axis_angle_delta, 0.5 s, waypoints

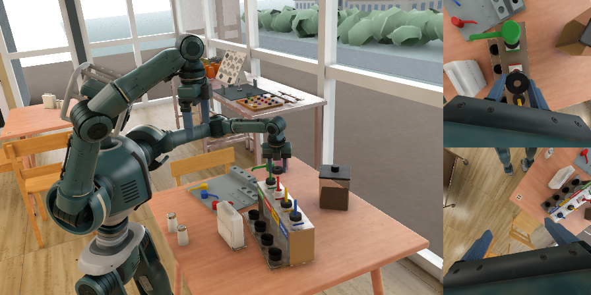R 406 -94 1466, 0 0 -100, 0 100 0, 110. L 523 399 1102, -4 20 -98, 99 17 0, 44. Base. Camera 788 -996 1804, -31 87 -38, 95 30 -8

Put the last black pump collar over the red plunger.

right position: 0.0 0.0 0.0
left position: 0.1 0.0 -4.0; rotation: -0.38 -0.85 0.37 0.2; gripper: 4.1
base: 0.0 0.0 0.0
